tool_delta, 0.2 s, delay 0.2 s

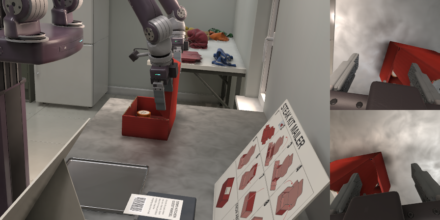R 21 346 1148, 14 95 28, -20 31 -93, 94. L 72 346 1540, 6 95 -31, -4 -31 -95, 94. Base. Camera 526, 2 32 95, 100 -6 0

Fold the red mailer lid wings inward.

R492478507500500501500 L497526507500499502500 B500500500
